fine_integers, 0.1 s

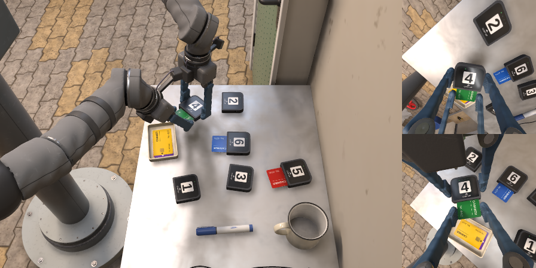R 562 30 890, 28 39 -88, 81 -58 0, 53. L 598 83 889, -7 -10 -99, 82 -58 0, 68. Camera 778 -561 1702, -15 55 -82, 98 19 -5
56236,2994,89032,-25248,-12984,-6489,5282,59785,8277,88876,27336,14137,-1692,6847

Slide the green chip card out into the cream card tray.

56052,2747,89135,-25243,-12978,-6505,4667,59789,8258,88905,27321,14151,-1694,5976
